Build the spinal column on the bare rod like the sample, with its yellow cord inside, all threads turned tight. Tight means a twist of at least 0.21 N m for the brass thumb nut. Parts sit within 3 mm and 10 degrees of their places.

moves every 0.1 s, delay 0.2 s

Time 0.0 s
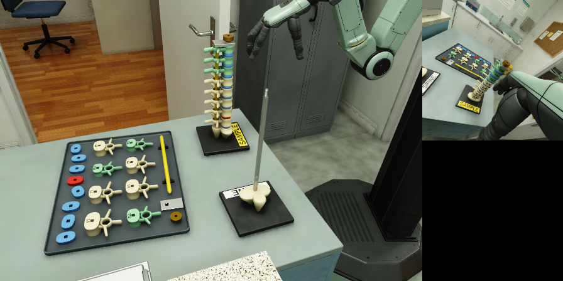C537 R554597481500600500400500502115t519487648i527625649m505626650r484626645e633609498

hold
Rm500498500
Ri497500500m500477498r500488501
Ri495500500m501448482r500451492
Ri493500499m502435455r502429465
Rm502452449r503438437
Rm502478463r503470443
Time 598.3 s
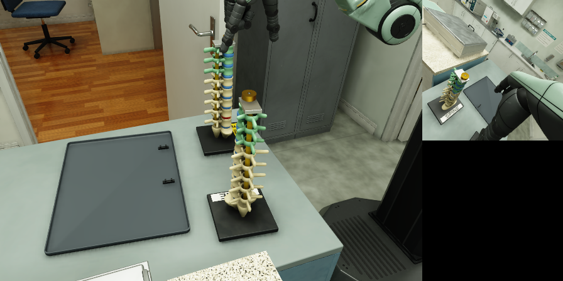C537 R527568432500600500412500452081t519487647i520623649m508553589r487548579e618565459

hold
hold
hold
hold
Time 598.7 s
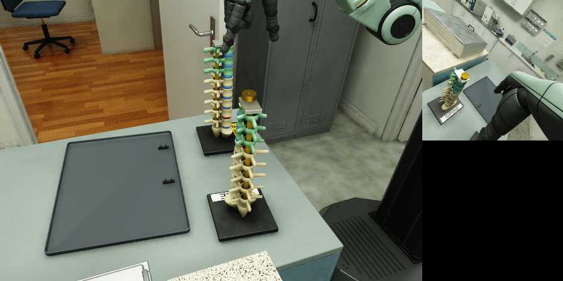C537 R527568432500600500412500452080t520487647i520620650m508553589r487548579e618565459

hold
hold
hold
hold
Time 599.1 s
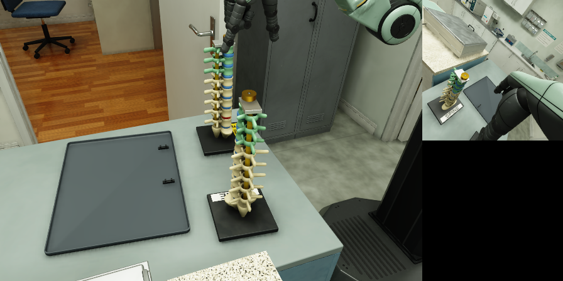C537 R527568432500600500412500452080t520487647i520620650m508553589r487548579e618565459

done
